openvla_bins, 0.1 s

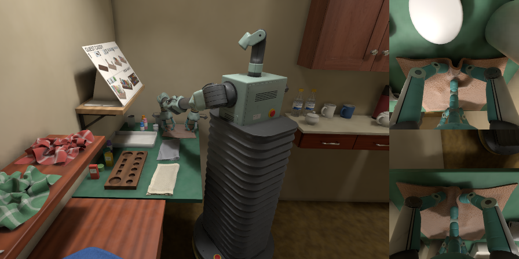R -24 1 1625, -16 89 43, -50 31 -81, 28, tips 0 -27 146, 17 10 144, -16 10 145. L -202 -4 1626, 8 90 43, -49 -34 81, 31, tips 0 21 144, 19 -11 144, -24 -14 147. Base. Camera 1511, 4 -90 -43

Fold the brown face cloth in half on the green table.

128 128 128 128 128 128 16 128 128 128 128 128 128 128 128 128 128 128 128 128 128 128 50 128 124 127 123 131 126 132 130 127 128 128 128
